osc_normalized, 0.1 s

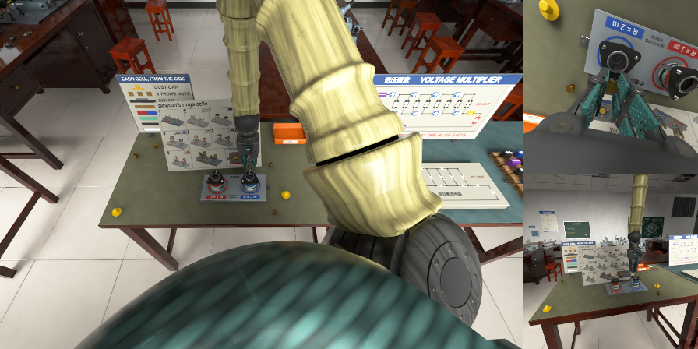R 602 -370 104, -1 0 -100, 61 79 -1, 16. Base. Head -38 54. Camera 108 -43 833, 47 -37 -81, -62 -79 0

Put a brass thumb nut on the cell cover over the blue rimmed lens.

[0.000, 0.000, -0.005, 0.000, 0.000, 0.000, 1.00, 0.000, 0.000, 0.000, 0.000, 0.000]
